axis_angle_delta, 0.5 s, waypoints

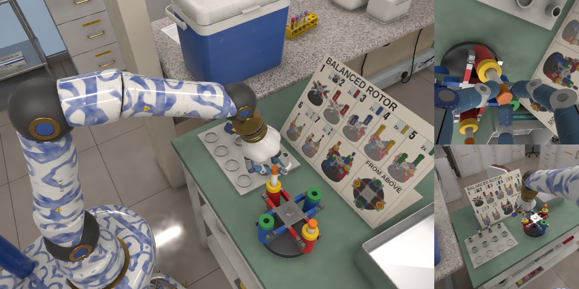R 463 -268 1075, 27 -22 -94, 77 -53 35, 20, tips 0 -18 146, 14 8 146, -18 9 146. Camera 8 -484 1741, 50 43 -76, 59 -81 -7

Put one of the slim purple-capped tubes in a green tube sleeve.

position: 16.7 9.6 -5.1; rotation: 0.07 -0.09 0.99 18.2; gripper: 3.4; thumb: 0.0 -0.8 0.0; index: 0.7 0.4 0.0; middle: -0.3 0.3 0.0
